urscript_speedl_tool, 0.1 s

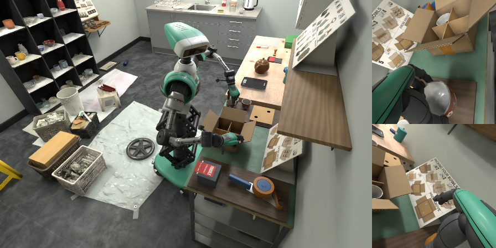R 210 841 739, 32 94 14, 84 -35 42, 96, tips 15 -12 123, 24 105 125, 6 106 125, -10 40 66, -21 39 60. L 312 983 1314, 0 100 0, -28 0 96, 46, tips 15 -5 125, 15 -87 126, 6 -44 64, -9 -41 57, -21 -40 52. Base. Camera 1930, -3 67 74, 100 4 0

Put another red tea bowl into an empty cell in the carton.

speedl(in_tool([0.000, 0.000, 0.000, 0.00, 0.00, 0.00]), a=5) # right
rq_move(0) # right
set_thumb([0.000, 0.000, 0.000]) # right
set_index([0.000, 0.000, 0.000]) # right
set_middle([0.000, 0.000, 0.000]) # right
set_ring([0.000, 0.000, 0.000]) # right
set_little([0.000, 0.000, 0.000]) # right
speedl(in_tool([0.001, -0.001, -0.205, -0.01, -0.03, 0.01]), a=5) # left
rq_move(172) # left
set_thumb([0.000, 0.000, 0.000]) # left
set_index([0.000, 0.000, 0.000]) # left
set_middle([0.000, 0.000, 0.000]) # left
set_ring([0.000, 0.000, 0.000]) # left
set_little([0.000, 0.000, 0.000]) # left
set_base([0.000, 0.000, 0.00])
